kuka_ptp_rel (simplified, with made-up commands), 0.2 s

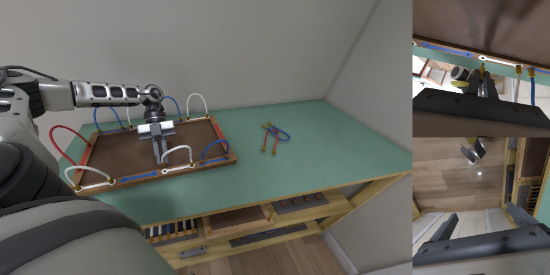R joints -3 134 6 132 -53 63 -109, 300 -290 1054, 0 0 -100, 56 83 0, 110. L joints 89 81 -108 96 -55 91 59, 293 354 917, -43 -52 -74, 77 -64 0, 11. Torso joints 420. Base. Head 35 41. Camera 108 49 1301, 61 44 -66, 58 -81 0

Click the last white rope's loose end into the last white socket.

R: PTP_REL {A1 0.03, A2 0.02, A3 -0.08, A4 0.07, A5 -0.03, A6 -0.09, A7 0.02}
L: PTP_REL {A1 -1.45, A2 -1.80, A3 -1.36, A4 -3.90, A5 3.99, A6 1.57, A7 -3.30}
L: GRIP(0.2)
